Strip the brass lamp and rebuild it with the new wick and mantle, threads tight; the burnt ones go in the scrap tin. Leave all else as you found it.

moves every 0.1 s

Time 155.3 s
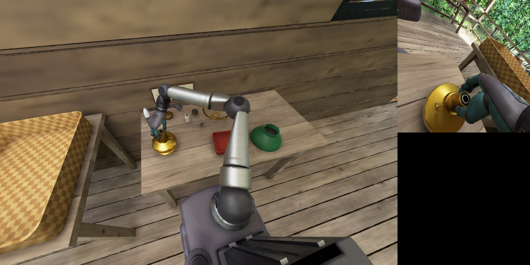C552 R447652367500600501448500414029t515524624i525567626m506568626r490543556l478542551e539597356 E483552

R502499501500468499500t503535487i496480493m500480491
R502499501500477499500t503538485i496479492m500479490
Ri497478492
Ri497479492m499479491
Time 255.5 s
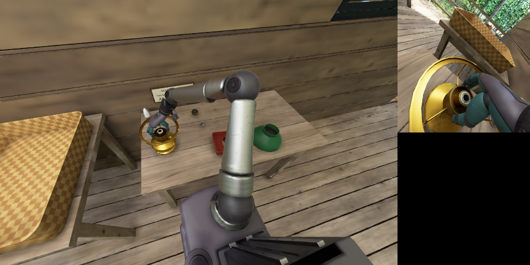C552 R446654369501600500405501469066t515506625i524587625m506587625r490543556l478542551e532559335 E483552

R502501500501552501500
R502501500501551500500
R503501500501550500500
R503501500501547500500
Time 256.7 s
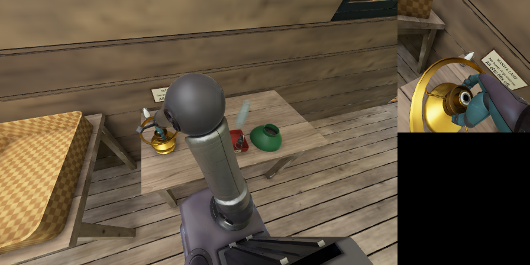C552 R446653369499600500453500588066t516506625i524587625m506587625r490543556l478542551e497541292 E483552

R503501499500536499500
R503500499501541498500
R502500499501543498500e443532453
R502499499501546498500
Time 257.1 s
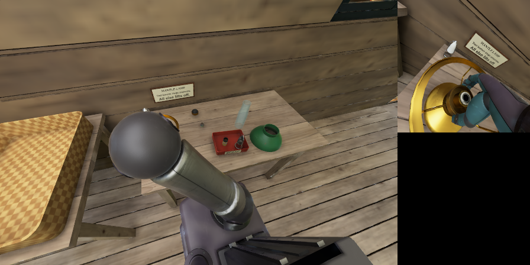C552 R447654369499600499495501600066t515506625i524587625m506586625r490543556l478542551e479548277 E483552

R502499499501548499500
R502499498500550499500
R502499498500551498500
R501499498500552498500
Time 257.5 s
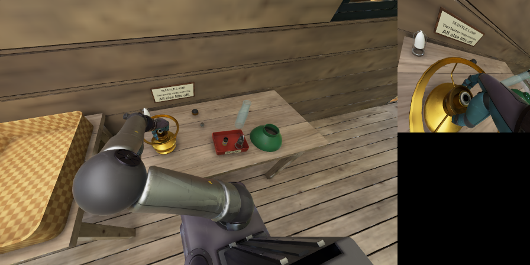C552 R447654369498600500550501587066t515505625i524587625m506586625r490543556l478542551e464560270 E483552

R501499498500553498500
R501500498499553499500
R501500498499553499500
R501499498499549499500
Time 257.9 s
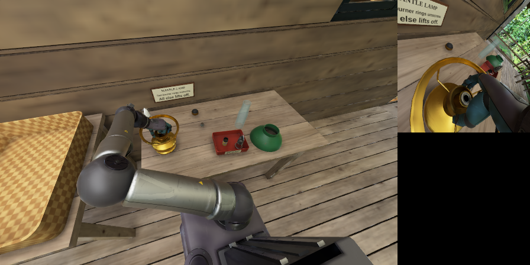C552 R447654369499600501591501542066t513505625i524587625m506586625r490543556l478542551e454573276 E483552

R501499498499544499500
R501499498499535499500t504547489i498478498
R501499498499526499500
R501499498499517499500
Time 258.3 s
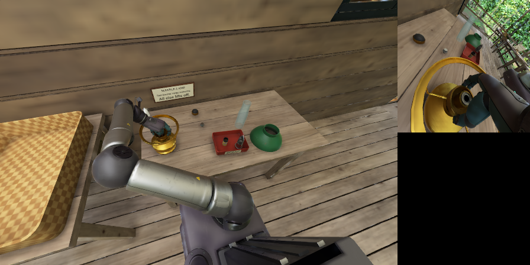C552 R447654368500600501600500499066t513505624i524587625m506586625r490543556l478542551e451580286 E483552

hold
Rt506547490
hold
hold
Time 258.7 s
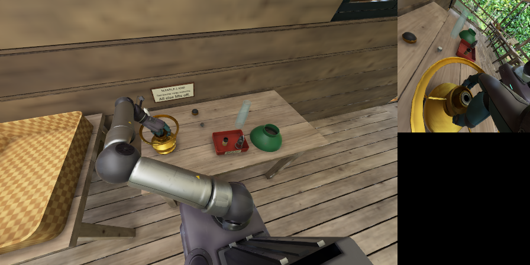C552 R447654368500600501600500491066t514505625i524587625m506586625r490543556l478542551e451581288 E483552

hold
Rt503532496i499485499m500485497
Rt500508500i500496500m500496500
R501500498500501500500t500499500i500501500m500501500
R501499499500500500500t500497500i500504500m500503500
R500499499500492500500t500493500i500506500m500506500r500499501l500500501
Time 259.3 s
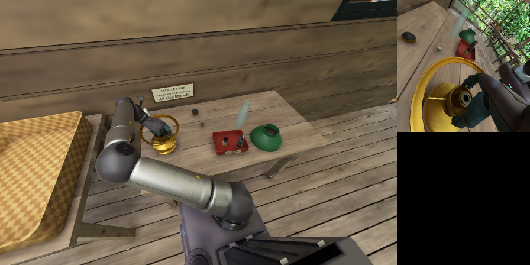C552 R447654368500600500600500490072t515502624i524589625m506588625r490543556l478542551e451581288 E483552

R501498499500482500500t500486499i500515500m500515500r500497503l501498503
R501497499500469500500t500491499i500510500m500511500r500498506l501497504
R501496499500458500500t501497500i499503500m500505500r500499506l500499504
R501496500500447500500t501502501r500500503l500499503
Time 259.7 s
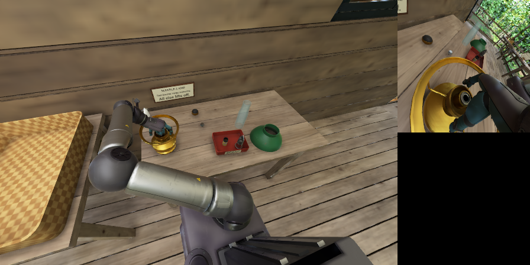C552 R447653368500600500598500520094t515491624i524599626m506601625r490540562l478540555e452577281 E483552

R501496500500440500500i500502499r500500502
R501497500500436500500r500500502l500500502
R501498500501434500500t500501500r500500502l501500502
R501499499501435500500r500500502
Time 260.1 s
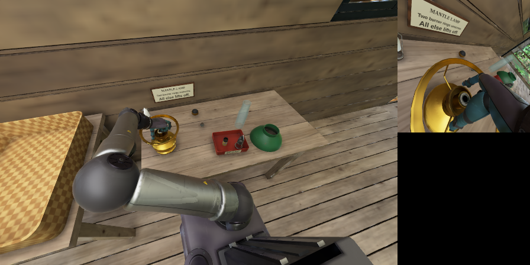C552 R447652369500600499561501579090t515493625i523597627m506600625r490540564l478539558e462563271 E483552

R501499499501436500500r500500502l501500502
R501499499500439500500l500500501
R501499499500443501500
R501498499501451501500e557468542
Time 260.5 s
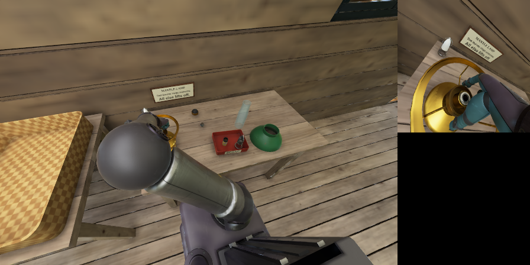C552 R447653369501600498493502600090t515493624i523596627m506600625r490540566l479539560e480547278 E483552

R501497499501460502500
R501497500501466501500e547484539
R501497500501470501500
R501498500501471501500e546493540
